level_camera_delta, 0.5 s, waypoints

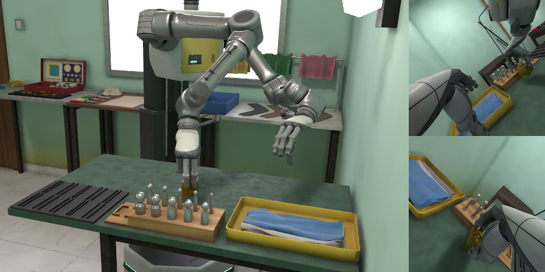R -27 445 1070, 1 100 0, -7 0 -100, 38, tips 14 24 134, 27 78 135, 7 79 136, -12 47 60. L 243 376 1110, -26 87 -42, 44 49 75, 93, tips 10 4 133, 25 -106 136, 6 -106 136, -11 -107 132. Base. Camera 1303, 1 28 96, 100 -2 0

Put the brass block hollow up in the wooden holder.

R384495510500518501485t504542484i497476493m499478492r500499500 L500499500500500500501t500500500m500500500r500500500 B500500500
